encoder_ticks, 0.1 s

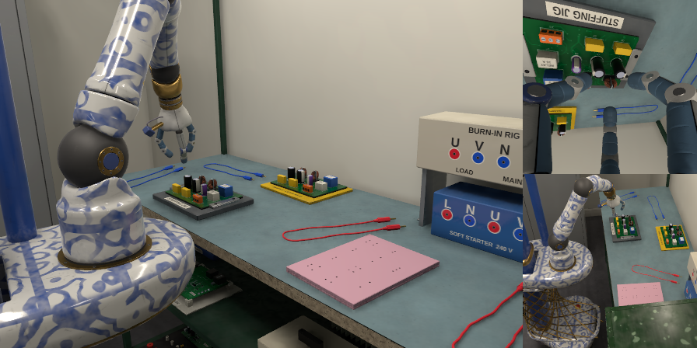R joints -18 26 43 109 -33 34 -1, 372 404 154, 21 27 -94, 14 94 30, 46, tips 0 -31 147, 27 15 147, -27 16 147. Torso joints 508. Base. Camera -96 -794 444, 50 82 -27, 85 -53 -3
1849,2349,2537,3290,1670,2440,2038,46,0,-31,147,27,15,147,-27,16,147,508,0,0,2048

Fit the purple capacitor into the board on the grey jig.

done
